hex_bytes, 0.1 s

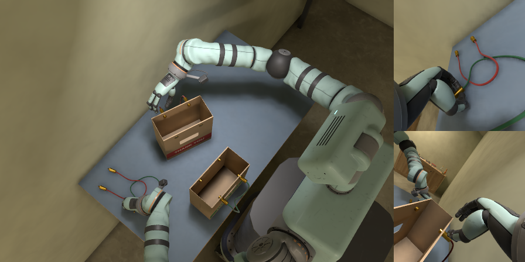R -110 1098 551, -18 91 -38, -76 -37 -54, 32, tips 13 17 104, 18 61 105, 3 62 105. L -207 1313 273, 0 100 0, 99 0 -11, 3, tips 14 -27 91, 15 -50 91, 5 -37 63. Base. Camera 1310, 0 92 39, 100 0 0

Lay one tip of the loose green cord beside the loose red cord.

8008008008008008009A08008008008008008008008008007FE8037FB800800800FFF8007ED7F580080E7F5800800800800800800
